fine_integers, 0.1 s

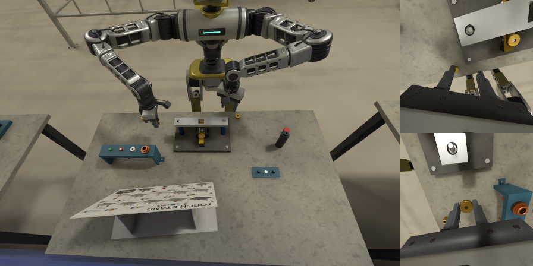R 424 -261 130, 0 0 -100, 99 10 0, 28. L 337 80 130, 0 0 -100, -47 -88 0, 50. Base. Camera 915 9 800, -54 -8 -84, -4 100 -7
42417,-26088,12983,21036,23296,12,2843,33666,8043,12958,-30489,7559,-53,4975,0,0,0

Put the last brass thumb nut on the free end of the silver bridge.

42241,-24176,14783,15496,27299,21,14,31674,11121,8558,-31226,3377,-51,4975,15,-1,-1
